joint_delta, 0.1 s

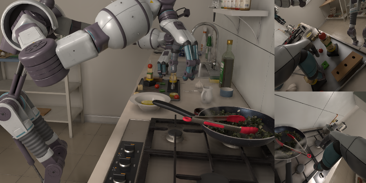R joints 75 74 -31 102 43 -115 80, 627 -655 269, -3 -1 -100, 25 -97 1, 76, tips 21 10 153, 30 106 155, 5 106 155. L joints 94 31 -73 74 111 -84 -83, 753 68 48, 3 -5 -100, 52 85 -3, 24, tips 24 -27 133, 25 -89 135, 9 -55 93. Torso joints 489. Base. Camera 355 -1470 480, 14 94 -32, 99 -15 0

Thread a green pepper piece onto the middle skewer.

R498500499500500501501501t500500500i500501500m500499500 L501500489498504508495500t500500500i500500499m500500500 T501 B500500500
